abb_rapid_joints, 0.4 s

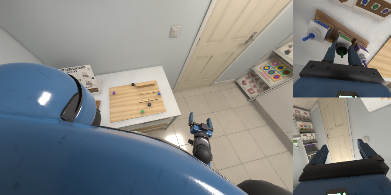R joints -3 -42 143 -1 -30 1, 392 -203 315, 94 4 -34, -4 100 0, 94. L joints 75 34 56 0 -90 147, 219 750 126, 0 0 -100, 67 -74 0, 40. Torso joints 800. Base. Camera 90 27 908, 44 19 -88, 40 -92 0
T_ROB_R: MoveAbsJ [-2.9,-42.3,142.6,-1.3,-30.4,1.3], vmax, fine, tool0;
T_ROB_R: g_MoveTo 94.0;
T_ROB_L: MoveAbsJ [75.4,34.1,56.3,0.1,-90.4,146.9], vmax, fine, tool0;
T_ROB_L: g_MoveTo 40.4;
Set_torso [800.1];
Set_base [0.0,0.0,0.0];

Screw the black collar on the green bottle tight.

T_ROB_L: MoveAbsJ [75.5,34.0,56.4,0.1,-90.4,146.8], vmax, fine, tool0;
T_ROB_L: g_MoveTo 30.4;
